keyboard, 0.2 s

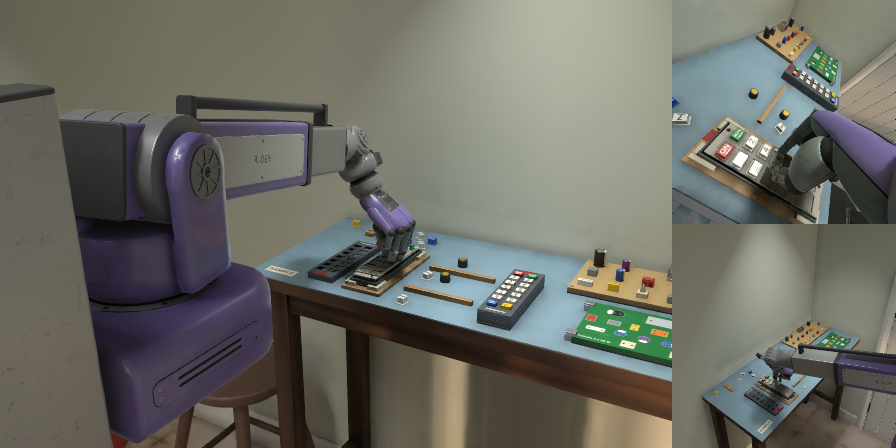R 96 515 1258, -8 98 19, 82 17 -55, 1, tips 15 33 122, 16 65 122, 7 33 70, -8 28 65, -17 31 57. Base. Camera 559, -1 34 94, 100 3 0

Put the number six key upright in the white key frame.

> z4 thumb 0 -1 0 middle 0 1 3 ring 0 0 4 little 0 0 2
